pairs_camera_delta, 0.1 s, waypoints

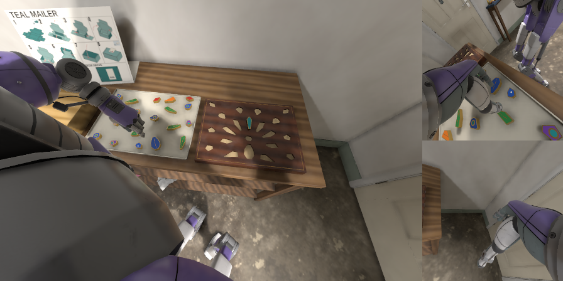R 478 111 142, 0 47 88, 73 -60 32, 96, tips 15 -12 123, 21 106 124, 4 106 125, -13 107 122. L -281 -31 523, 1 47 88, -91 -36 20, 29, tips 15 -16 124, 15 -77 125, 7 -43 74, -10 -40 66. Base. Head 37 62. Camera 519, 0 -47 -88

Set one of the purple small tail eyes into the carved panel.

R: position x=+0 y=-1 z=+0 rotation rx=+0.0 ry=-0.5 rz=-0.5 | L: position x=-57 y=+7 z=-2 rotation rx=+0.1 ry=-1.2 rz=-1.1 grip=-1 thumb thumb_x=+0 thumb_y=+0 thumb_z=+0 index index_x=+0 index_y=+1 index_z=+0 middle middle_x=+0 middle_y=+0 middle_z=-1 ring ring_x=+0 ring_y=-1 ring_z=-1 | base forward=+0 left=+0 turn_left=+0.0 | head pan=-0.1 tilt=-0.1
